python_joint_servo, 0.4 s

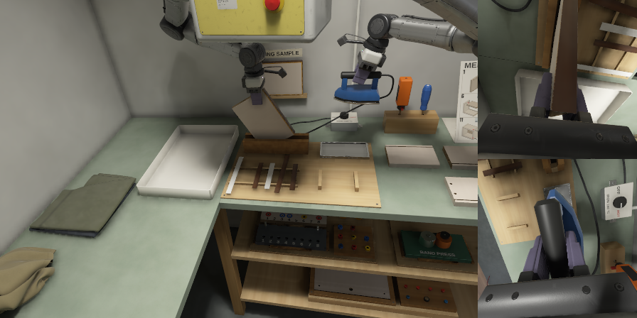R joints 22 55 -55 127 62 -74 -44, 313 -200 303, -8 34 -94, 98 21 0, 25. L joints 51 41 -111 127 37 -75 21, 239 147 226, 0 -2 -100, -98 -21 0, 18. Torso joints 668. Base. Camera -798 -334 778, 70 41 -58, 42 -90 -13
right.servo_j([0.384, 0.969, -0.961, 2.215, 1.086, -1.300, -0.771])
right.gripper.move(0.025)
left.servo_j([0.894, 0.717, -1.935, 2.216, 0.640, -1.304, 0.367])
left.gripper.move(0.018)
torso.move(0.668)
base.move(0.000, 0.000, 0.000)

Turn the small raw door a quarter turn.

right.servo_j([0.386, 0.971, -0.958, 2.219, 1.088, -1.303, -0.770])
right.gripper.move(0.000)
left.servo_j([0.907, 0.479, -1.930, 2.055, 0.830, -1.595, 0.424])
left.gripper.move(0.000)
